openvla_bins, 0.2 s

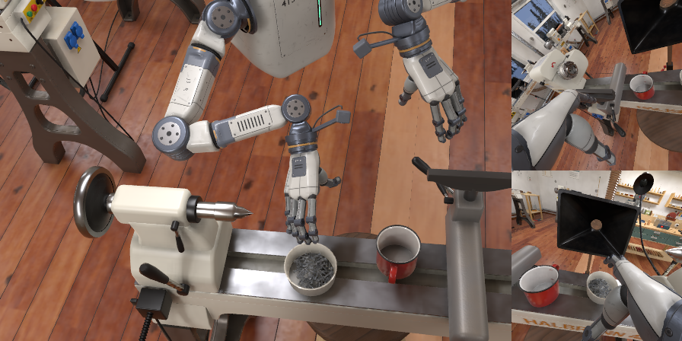R 149 88 1123, 49 73 48, -39 68 -62, 96, tips 15 -36 106, 21 130 107, 4 131 108, -13 131 105, -30 124 85. L 327 -103 1070, 14 59 80, -52 -64 57, 96, tips 15 12 123, 21 -106 124, 4 -106 125, -13 -107 122, -28 -104 102. Camera 2007, -14 -59 -79

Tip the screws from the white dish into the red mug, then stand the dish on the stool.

114 138 131 129 154 138 255 128 128 128 128 128 128 128 128 128 128 128 128 128 128 128 128 128 128 128 128 128 255 128 128 128 128 128 128 128 128 128 128 128 128 128 128 128
